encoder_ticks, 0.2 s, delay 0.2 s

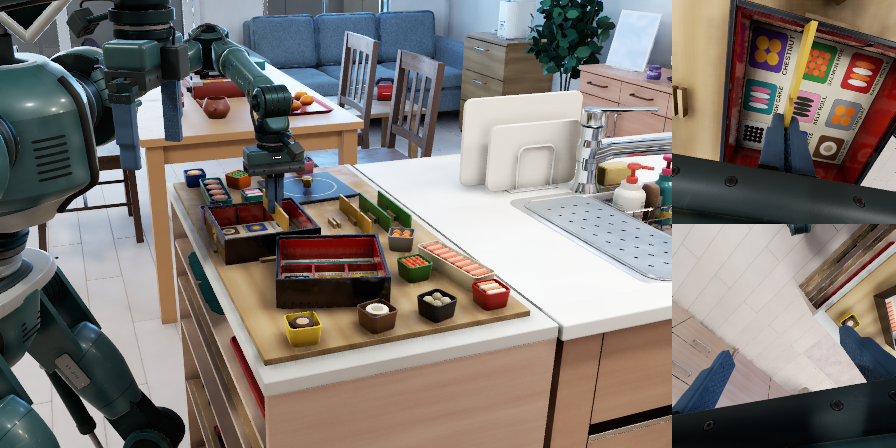R joints -21 135 47 96 -46 99 -143, 392 -274 359, 0 0 -100, 0 100 0, 110. L joints 116 66 -122 121 -85 78 -7, 380 285 82, 0 0 -100, -86 -51 0, 3. Torso joints 374. Base. Camera 750 -1057 590, -17 92 -37, 98 18 0
1805,3585,2578,3145,1519,3171,417,110,3366,2795,658,3425,1080,2931,1963,3,374,0,0,2048

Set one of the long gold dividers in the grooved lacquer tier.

1805,3585,2578,3145,1519,3171,417,110,3351,2794,654,3426,1066,2917,1968,0,374,0,0,2048
